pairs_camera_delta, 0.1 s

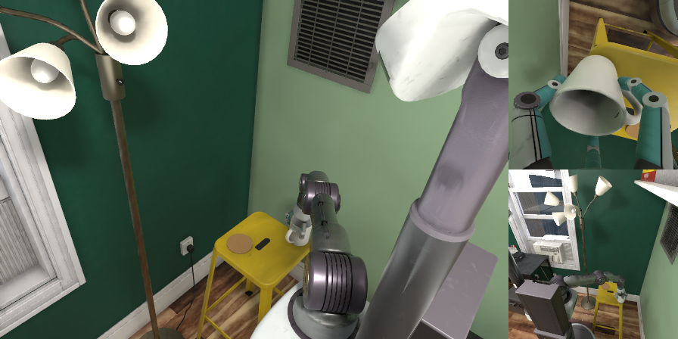R 167 208 1323, -5 71 71, -86 33 -39, 72, tips 0 -45 124, 35 20 123, -36 21 123. Camera 1653, 6 -81 -59

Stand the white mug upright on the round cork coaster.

position x=-1 y=-3 z=-2 grip=-15 thumb thumb_x=+0 thumb_y=+17 thumb_z=-2 index index_x=-25 index_y=-14 index_z=-8 middle middle_x=+26 middle_y=-16 middle_z=-8
